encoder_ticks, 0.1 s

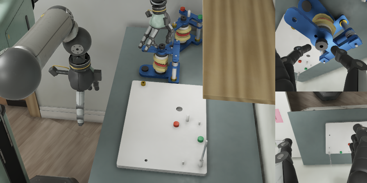R joints 131 37 -105 139 -72 30 103, 351 -133 379, 0 0 -100, 0 100 0, 126, tips 0 -75 145, 23 74 147, 0 74 147, -23 74 147. L joints 104 62 -123 82 -60 16 -30, 570 451 185, 12 -17 -98, 79 61 -1, 42, tips 0 31 144, 23 -100 131, 0 -29 146, -23 -100 131. Torso joints 896. Base. Camera 585 -939 1223, -6 72 -70, 100 9 0
3543,2465,857,3627,1232,2384,3217,126,0,-75,145,23,74,147,0,74,147,-23,74,147,3227,2752,652,2981,1368,2228,1704,42,0,31,144,23,-100,131,0,-29,146,-23,-100,131,896,0,0,2048

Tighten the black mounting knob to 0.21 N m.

3543,2465,856,3627,1232,2384,3216,126,0,-75,145,23,74,147,0,74,147,-23,74,147,3240,2750,677,3002,1319,2188,1842,42,0,30,144,23,-102,129,0,-29,146,-23,-103,130,896,0,0,2048
